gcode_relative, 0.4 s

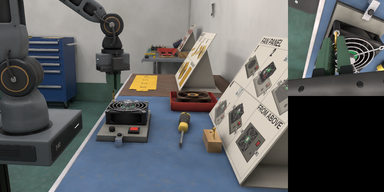R 334 56 107, 0 0 -100, 85 53 0, 8. Base. Camera 503 -768 288, -8 97 -25, 100 9 1

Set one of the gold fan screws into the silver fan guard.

G91 G1 X0.9 Y0.1 Z-7.0 A0.0 B0.0 C0.0 S0.0
